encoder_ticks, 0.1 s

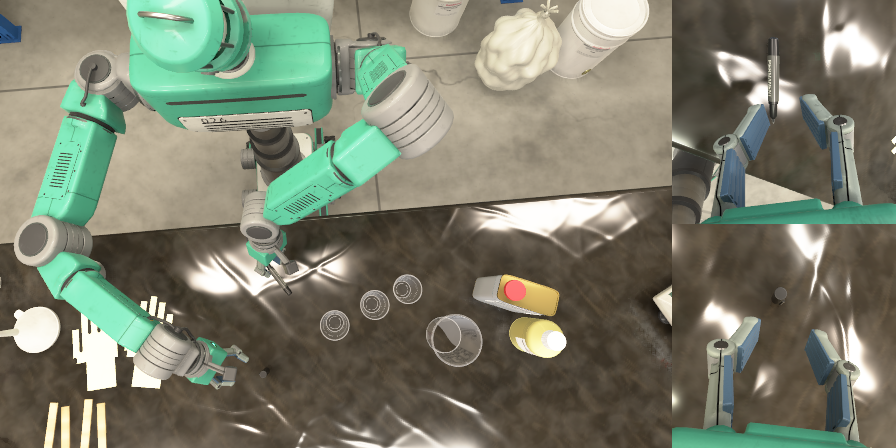R joints 90 20 102 75 83 73 -2, 665 -59 129, 32 36 -88, 82 -57 7, 43. L joints 141 5 50 117 106 41 -33, 441 27 112, 36 -8 -93, 71 -62 33, 31. Torso joints 299. Base. Camera 516 176 1042, -17 1 -98, 7 100 0
3072,2278,3209,2900,2997,2875,2025,43,3656,2102,2616,3378,3249,2520,1671,31,299,0,0,2048

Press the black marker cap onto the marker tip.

3064,2226,3201,2809,3022,2888,1969,43,3616,2064,2624,3333,3271,2580,1567,31,299,0,0,2048
